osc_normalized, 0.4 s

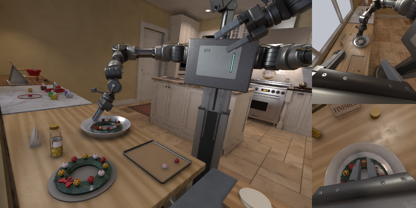R 517 -524 65, 45 -26 -86, -51 -86 0, 17. L 465 63 477, -7 -83 -56, -95 23 -22, 110. Camera 1078 147 389, -85 -46 -25, -49 87 9

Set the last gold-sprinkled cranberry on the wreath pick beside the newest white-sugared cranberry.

[0.002, 0.000, -0.107, 0.001, 0.004, -0.001, 0.53, 0.000, 0.000, 0.000, 0.000, 0.000, 0.000, -1.00]
